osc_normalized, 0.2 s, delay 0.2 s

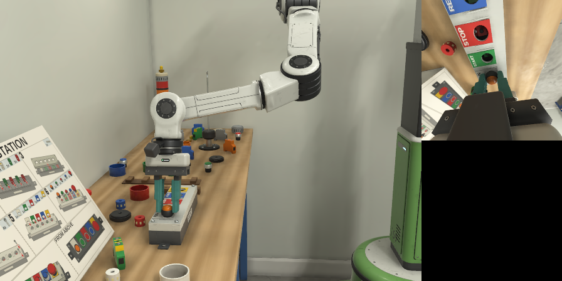R 655 509 75, 0 24 -97, -100 0 0, 26. Base. Camera 435 1451 459, 12 -97 -23, -99 -12 -3

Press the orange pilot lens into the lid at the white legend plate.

[-0.005, 0.003, -0.050, 0.000, 0.000, 0.000, 0.99, 0.000, -0.001, -0.001]
